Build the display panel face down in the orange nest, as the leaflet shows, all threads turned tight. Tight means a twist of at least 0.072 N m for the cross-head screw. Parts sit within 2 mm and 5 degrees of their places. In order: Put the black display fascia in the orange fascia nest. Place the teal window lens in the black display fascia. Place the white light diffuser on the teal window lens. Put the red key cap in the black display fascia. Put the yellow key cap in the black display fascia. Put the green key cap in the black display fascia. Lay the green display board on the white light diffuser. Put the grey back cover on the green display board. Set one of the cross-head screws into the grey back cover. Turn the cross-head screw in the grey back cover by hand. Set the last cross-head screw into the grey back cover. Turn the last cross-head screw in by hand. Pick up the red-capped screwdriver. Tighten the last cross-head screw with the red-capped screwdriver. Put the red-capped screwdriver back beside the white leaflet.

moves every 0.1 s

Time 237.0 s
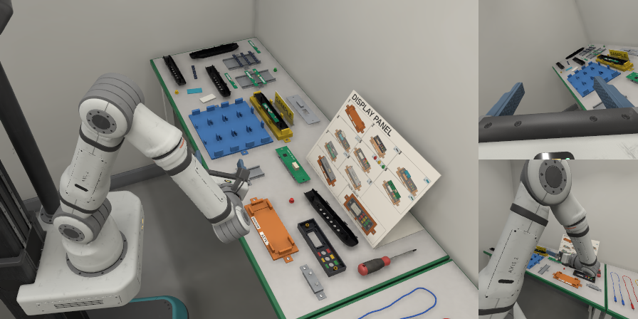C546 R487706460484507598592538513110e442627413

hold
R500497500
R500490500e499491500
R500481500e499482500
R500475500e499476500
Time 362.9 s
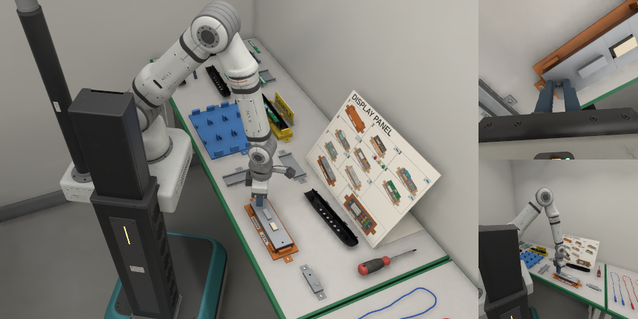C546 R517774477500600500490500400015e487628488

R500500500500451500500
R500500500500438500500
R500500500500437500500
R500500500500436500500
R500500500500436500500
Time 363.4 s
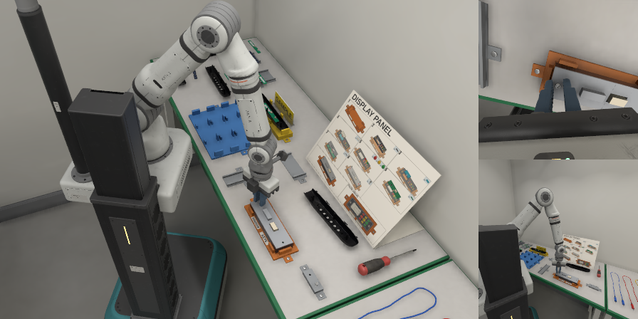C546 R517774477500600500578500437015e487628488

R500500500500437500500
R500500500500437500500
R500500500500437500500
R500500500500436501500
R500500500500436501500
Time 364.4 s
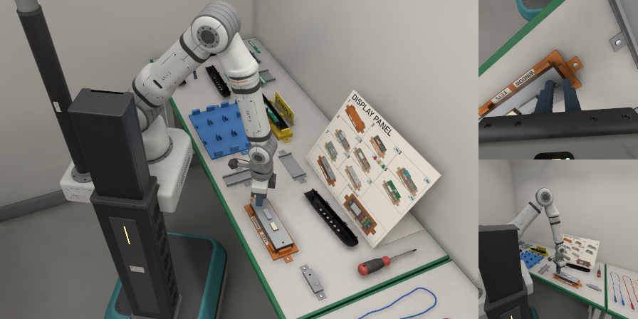C546 R517774477499600500502500600015e487628488

R500500500500436500500
R500500500500437500500
R500500500500437500500
R500500500500437500500
R500500500501436500500
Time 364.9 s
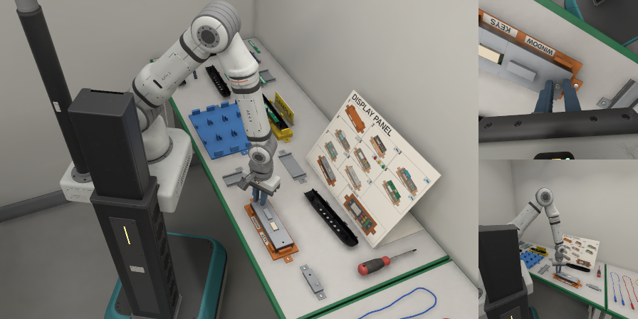C546 R517774477499600500411499546015e487628488

R500500500501436500500
R500500500500437500500
R500500501500437499500
R500500501500437500500
R500500500500441500485
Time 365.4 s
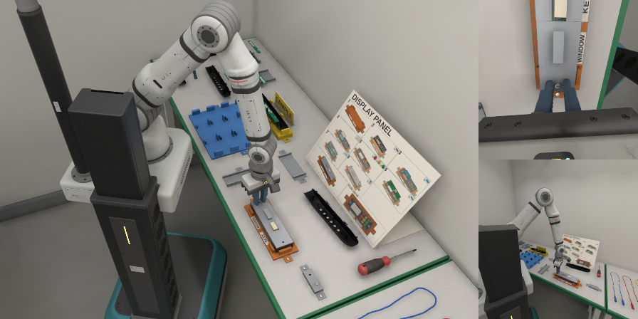C546 R517774478499600500419500441015e487628488

R500500500500461500500
R500500500
hold
hold
hold
hold
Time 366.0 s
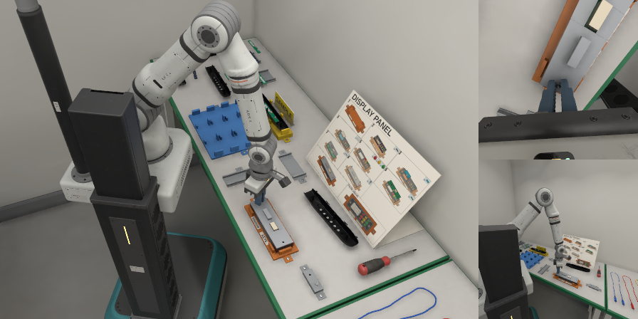C546 R517774477499600500444500417008e487628488

R500500500500524500500
R500500500500549500500
R500500500500562500500
R500500500500563500500
R500500500500563500500
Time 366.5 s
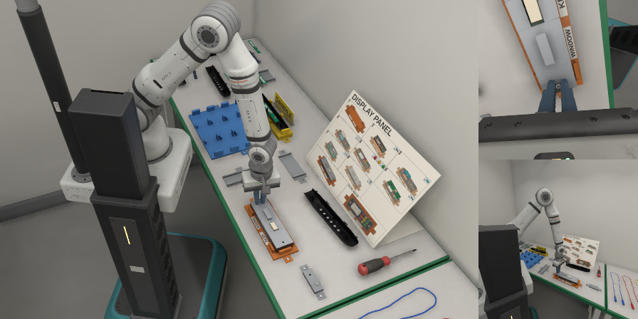C546 R517774477500600500401500490008e487628488

R500500500500563500500
R500500500500564500500
R500500500500564500500
R500500500500563500500
R500500500500563500500
